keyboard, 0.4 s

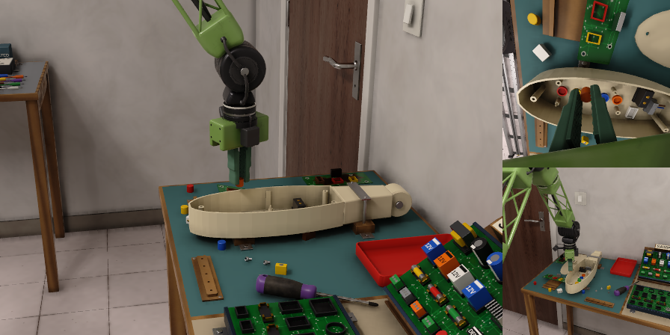R -23 524 1272, -1 100 0, 80 0 60, 14. Base. Camera 1414, 0 36 93, 100 0 0

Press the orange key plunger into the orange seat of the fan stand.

> d70 f30 s22 q21 x14
